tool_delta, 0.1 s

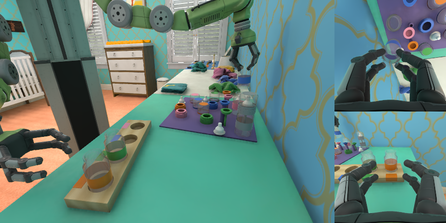R -273 225 292, 98 14 -15, -15 0 -99, 61, tips 18 -38 147, 18 38 147, -18 38 147, -18 -38 147. L 339 116 719, 21 98 -2, -77 18 61, 22, tips 19 20 146, 18 -18 146, -18 -18 146, -18 19 146. Base. Camera 322, -2 40 92, 100 5 0

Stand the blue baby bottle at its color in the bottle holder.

R500500500500500500501i500501500m500501500r500499500 L536512472500502510485t500491497i500514495m500514495r500485495 B500500500
